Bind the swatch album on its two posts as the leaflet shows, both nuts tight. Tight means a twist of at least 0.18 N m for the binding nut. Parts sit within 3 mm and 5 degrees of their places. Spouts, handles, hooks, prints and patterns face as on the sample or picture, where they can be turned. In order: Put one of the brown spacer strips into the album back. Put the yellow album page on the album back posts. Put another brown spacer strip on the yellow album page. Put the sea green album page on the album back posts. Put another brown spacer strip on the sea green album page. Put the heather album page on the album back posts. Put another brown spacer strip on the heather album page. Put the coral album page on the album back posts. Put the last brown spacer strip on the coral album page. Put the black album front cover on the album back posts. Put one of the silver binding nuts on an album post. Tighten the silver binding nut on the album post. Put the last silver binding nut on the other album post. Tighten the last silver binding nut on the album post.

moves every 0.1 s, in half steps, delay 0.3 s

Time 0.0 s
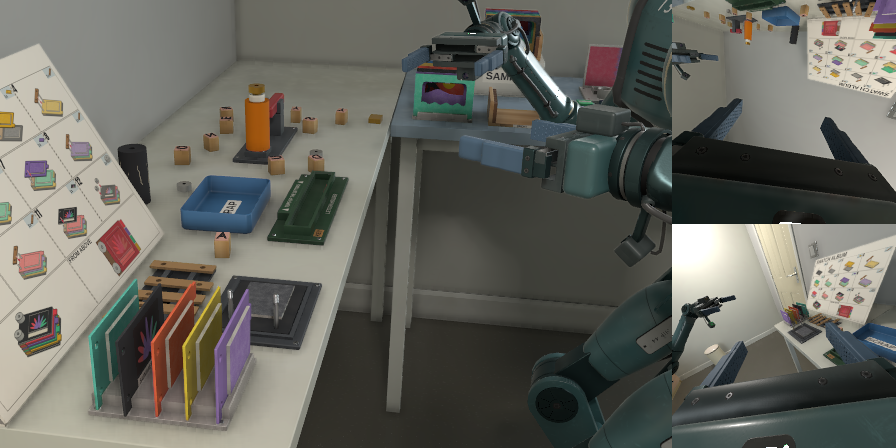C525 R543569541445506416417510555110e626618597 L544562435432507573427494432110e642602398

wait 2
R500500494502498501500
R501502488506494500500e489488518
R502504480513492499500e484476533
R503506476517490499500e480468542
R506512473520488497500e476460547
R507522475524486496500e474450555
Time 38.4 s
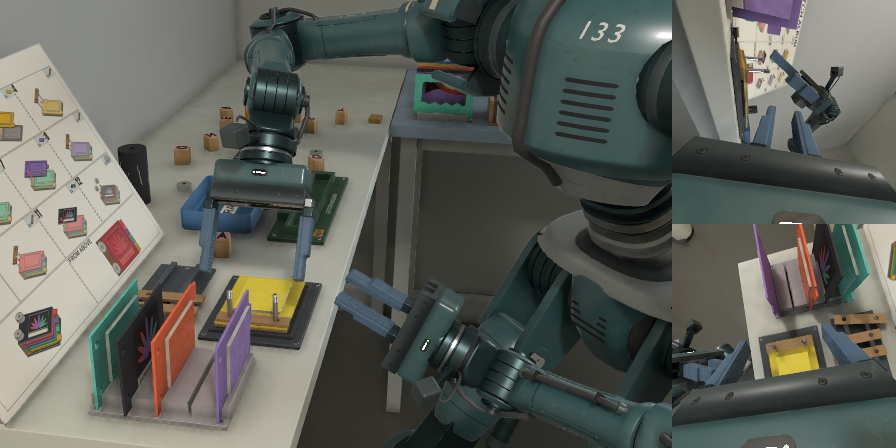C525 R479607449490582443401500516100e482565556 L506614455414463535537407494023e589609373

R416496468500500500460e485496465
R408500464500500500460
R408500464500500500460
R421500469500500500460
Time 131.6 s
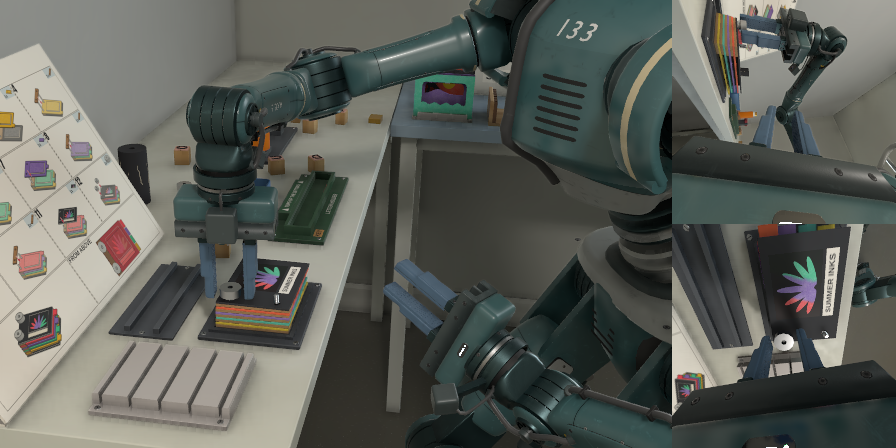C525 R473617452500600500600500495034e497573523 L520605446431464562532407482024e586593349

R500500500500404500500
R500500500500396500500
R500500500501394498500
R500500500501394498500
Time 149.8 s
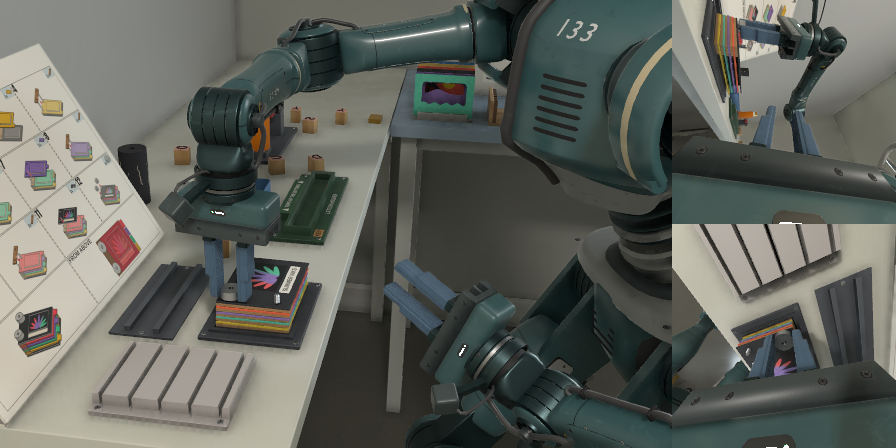C525 R473618452500600500409500541024e494563524 L520605446431464562532407482024e586593349

R501502498499606502500
R500500500500606500500
R500500500500606500500
R500500500501606502500
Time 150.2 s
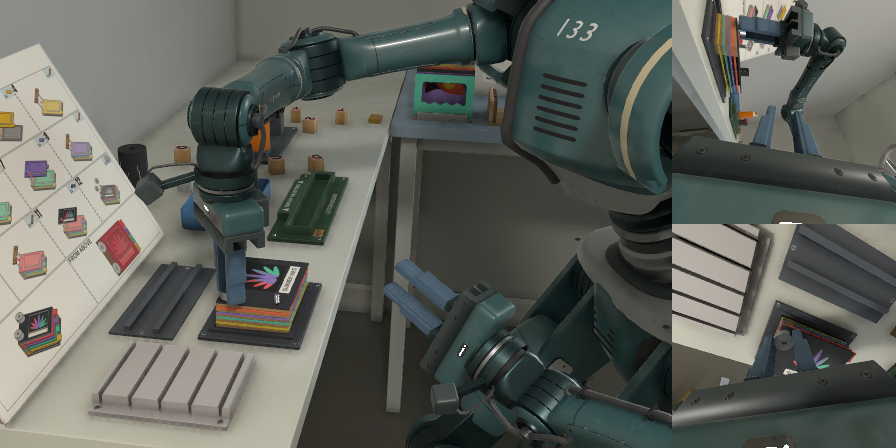C525 R473618452500600500465500594024e495566524 L520605446431464562532407482024e586593349

R500500500501606502500
R500500500500606500500
R500502500500608500500
R500500500499608502500
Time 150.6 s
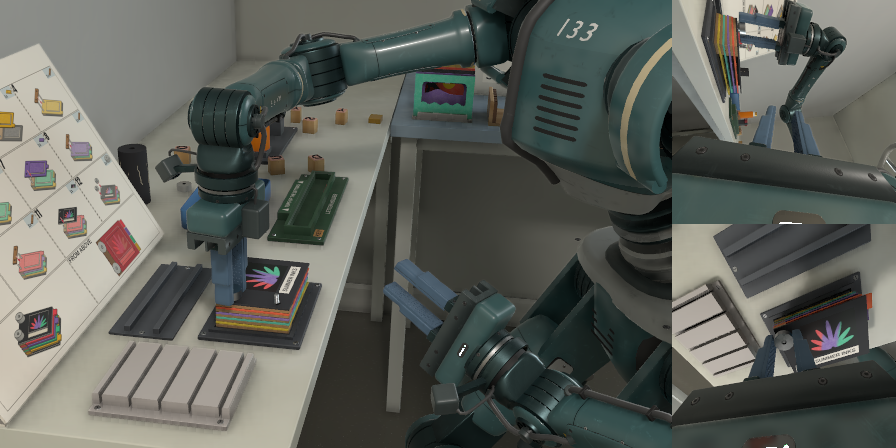C525 R473618452499600500542500591024e495568524 L520605446431464562532407482024e586593349

R500500500499602502500
R500502500500578500500
R500502500500552500510
R500502500499526502500
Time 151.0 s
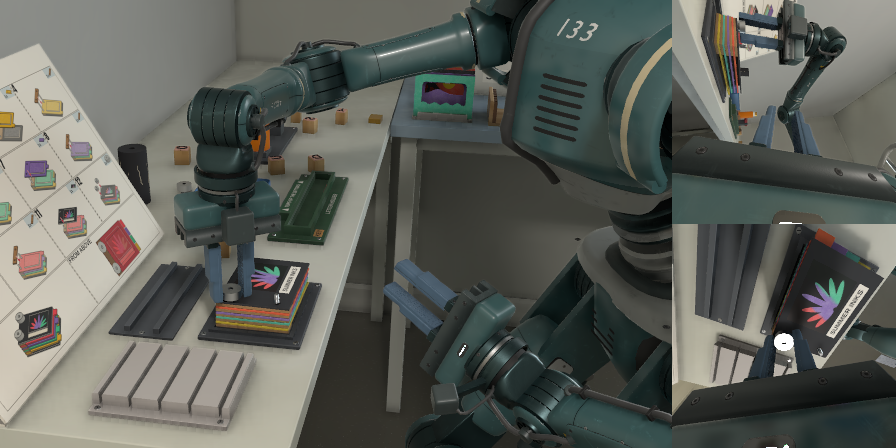C525 R473618452500600500594500534024e496571523 L520605446431464562532407482024e586593349

hold
hold
hold
hold
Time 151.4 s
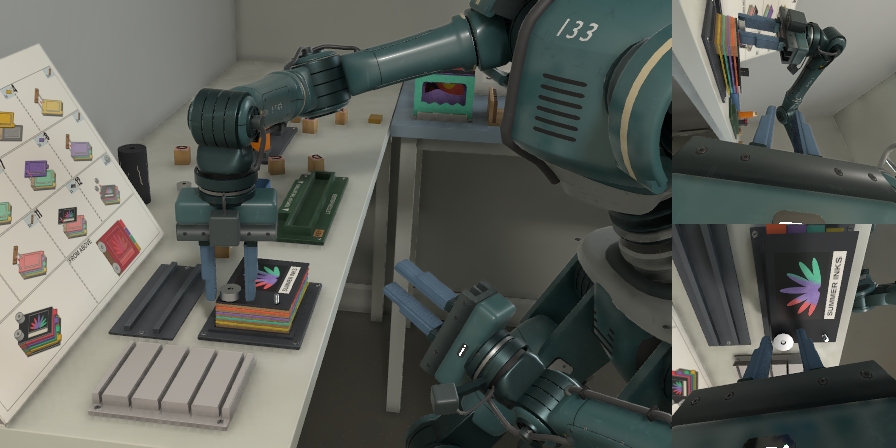C525 R473618452500600500600500502034e497573523 L520605446431464562532407482024e586593349

R500498500501474498500
R500498500501444498500
R501500498500416500500
R500502500500398500500
R500500500501390498500
R500500500501388498500
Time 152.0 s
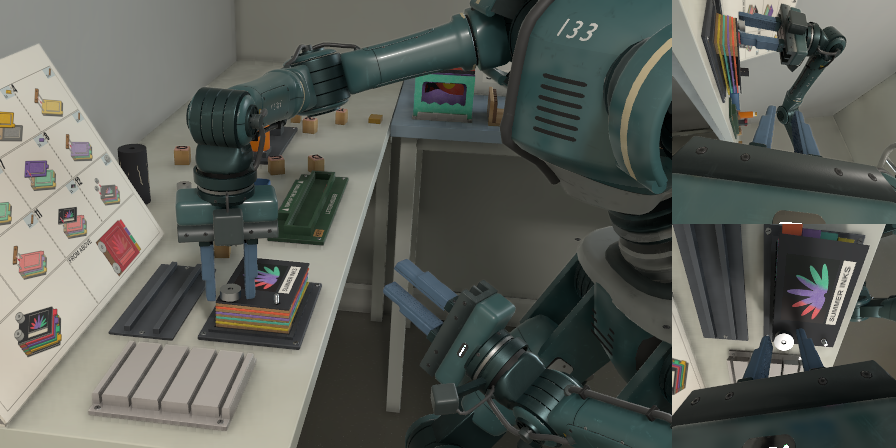C525 R473618452500600500598500521034e496572523 L520605446431464562532407482024e586593349

R500500500500388500500
R500500500500388500500
R500498500500388500500
R500500500501388498500
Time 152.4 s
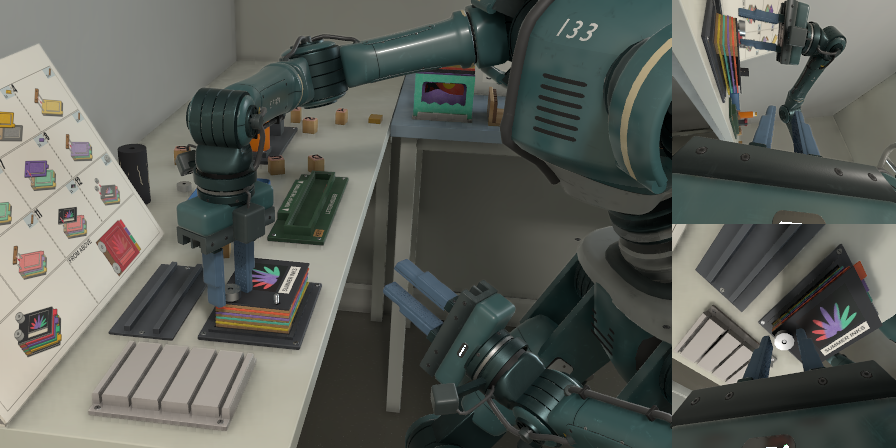C525 R473618452500600500554500584034e495569523 L520605446431464562532407482024e586593349

R499500502501388498500
R500500500500388500500
R500500500500388500500
R500500500501388498500
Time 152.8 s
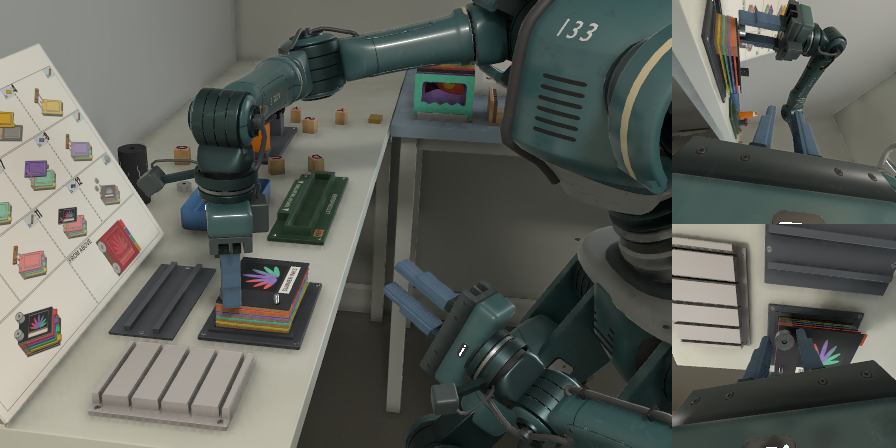C525 R473618452500600500474500596034e495566524 L520605446431464562532407482024e586593349

R499500502501388498500
R500500500500388500500
R500500500500388500500
R500500500501388498500
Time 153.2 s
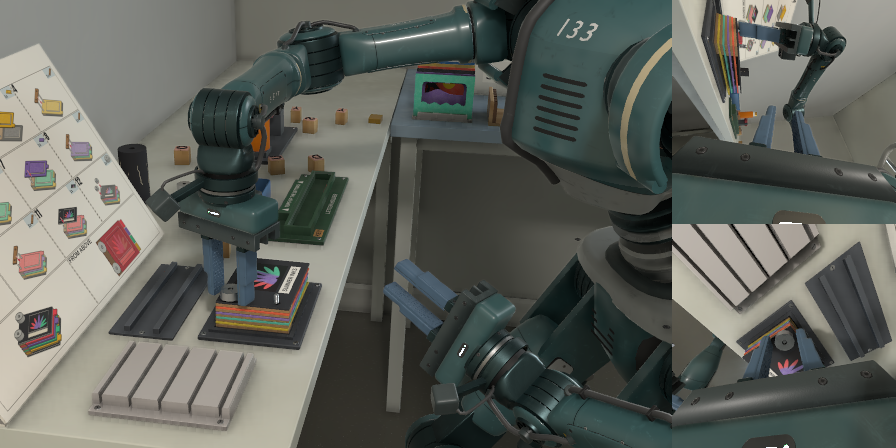C525 R473618452500600500411500545034e495564524 L520605446431464562532407482024e586593349

R499500502501388498500
R500500500500390500500
R500500500500390500500
R498500499501388498500
